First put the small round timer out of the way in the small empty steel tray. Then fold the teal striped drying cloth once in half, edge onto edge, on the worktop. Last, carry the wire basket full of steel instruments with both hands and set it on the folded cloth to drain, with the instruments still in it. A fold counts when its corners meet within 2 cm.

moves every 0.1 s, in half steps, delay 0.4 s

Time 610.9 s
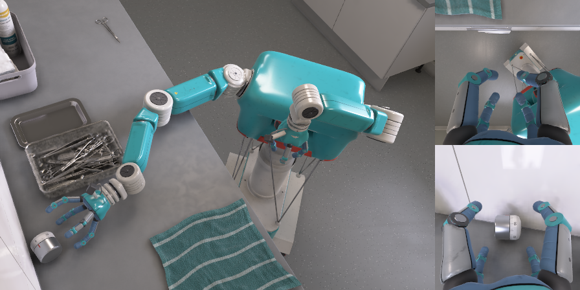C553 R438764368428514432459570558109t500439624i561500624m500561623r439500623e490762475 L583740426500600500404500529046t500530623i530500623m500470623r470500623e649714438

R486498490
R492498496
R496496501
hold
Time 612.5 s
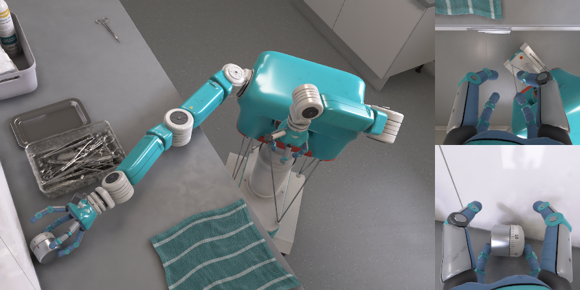C553 R431764361428514432458570558099t500439624i561500624m500551624r449500624e506763460 L583740426500600500404500529046t500530623i530500623m500470623r470500623e649714438

hold
Rm500493500
Rr511500500
hold
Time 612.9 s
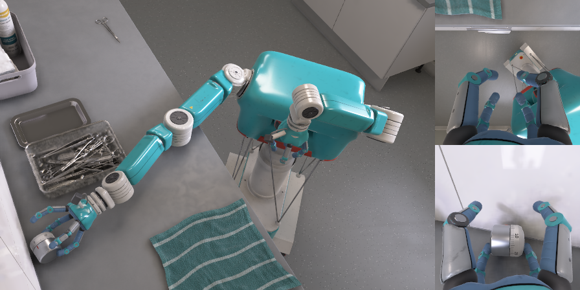C553 R431764361428514432458570558099t500439624i561500624m500551625r451500624e506763460 L583740426500600500404500529046t500530623i530500623m500470623r470500623e649714438

hold
Rr510500500
Rm500492500
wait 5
R503494501
R505490502
R509492507
R513498514
R516498516
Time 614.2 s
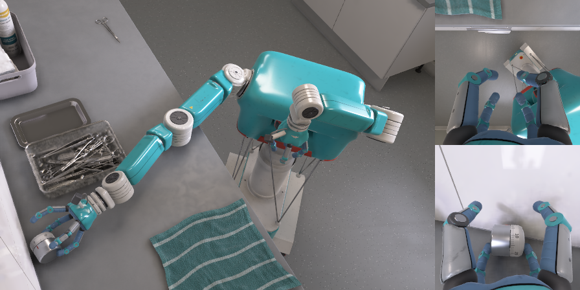C553 R431764361428514432458570558099t500439624i561500624m500551624r451500624e506763460 L583740426500600500404500529046t500530623i530500623m500470623r470500623e649714438

R520496516e466486535
R521494518e469486534
R520494521
R519496519
